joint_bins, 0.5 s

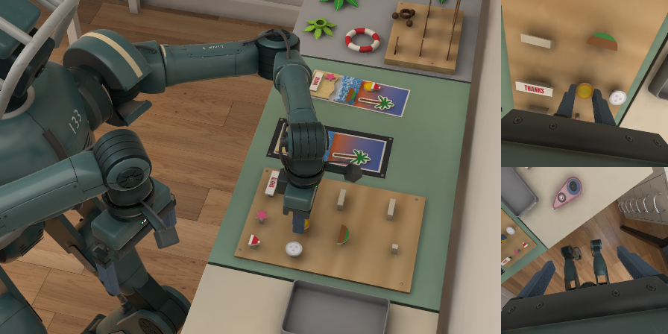R joints 138 24 -105 88 -47 98 -119, 407 -87 259, 0 0 -100, 0 -100 0, 110. L joints 82 54 -72 103 -91 102 -109, 454 260 32, -1 -1 -100, 37 -93 0, 29. Torso joints 251. Base. Camera 972 -547 1234, -41 53 -74, 80 60 -2

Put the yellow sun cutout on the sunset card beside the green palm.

128 128 128 128 128 128 128 255 130 158 136 131 135 135 102 60 128 128 128 128
